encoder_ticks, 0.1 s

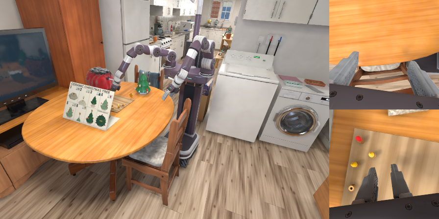R joints 33 74 -6 80 -45 17 -108, 507 -537 99, 17 -36 -92, -89 -45 1, 28. L joints -8 26 37 79 41 41 56, 486 31 237, 2 -44 -90, -99 14 -9, 94. Torso joints 781. Base. Camera 1571 571 822, -77 -40 -50, -49 87 6
2427,2889,1980,2953,1536,2241,815,28,1960,2343,2467,2942,2519,2518,2687,94,781,0,0,2048

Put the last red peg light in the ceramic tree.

2429,2983,1941,2825,1633,2246,638,28,1960,2344,2467,2942,2519,2519,2688,94,781,0,0,2048
